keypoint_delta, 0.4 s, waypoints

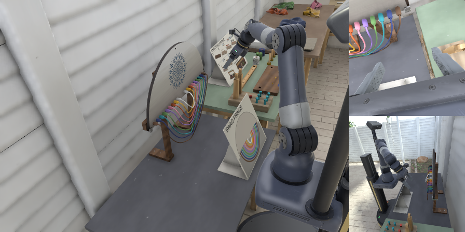R 229 619 1329, -45 85 25, 50 1 87, 91. Base. Camera 1040, -6 57 82, 99 10 0

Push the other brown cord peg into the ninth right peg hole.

R513492493495503481514504513
